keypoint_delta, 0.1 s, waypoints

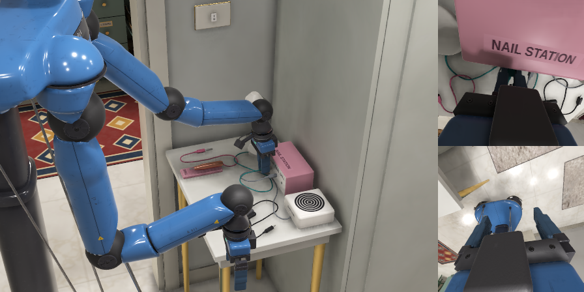R 39 1162 1148, 0 100 0, 18 0 -98, 94. L 147 1272 1730, 8 100 3, 32 0 -95, 16. Base. Camera 2037, 0 57 82, 100 0 0

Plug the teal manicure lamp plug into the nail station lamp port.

R500500500 L508500503495500514505500485 B500500500
